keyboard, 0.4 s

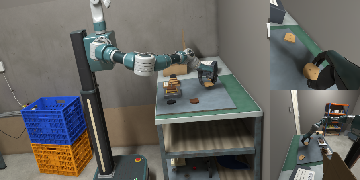R 354 552 1448, 9 100 0, 98 -9 17, 46, tips 15 16 125, 24 78 125, 6 77 125, -10 42 58, -22 42 52. Camera 1458, -5 35 94, 99 15 0

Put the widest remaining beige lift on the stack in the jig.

> a91 r53 s2 i1 e6 l12 x15
